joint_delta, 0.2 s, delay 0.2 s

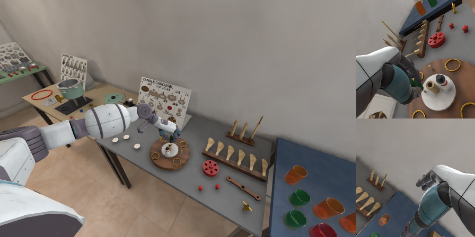R joints 1 113 15 120 91 -56 42, 560 -410 1331, 0 0 -100, 100 0 0, 119, tips 21 -14 152, 30 130 154, 6 130 155. L joints 51 56 -63 93 99 -46 -58, 636 245 876, 11 -9 -99, -27 96 -11, 10, tips 21 -44 152, 34 -72 153, 8 -76 154. Torso joints 569. Base. Head 18 42. Camera 106 26 1556, 71 23 -67, 31 -95 0

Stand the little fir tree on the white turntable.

R499501501500500501500500t500500500 L495495502489509495485490t501484495i498507497m500514493 B500500500
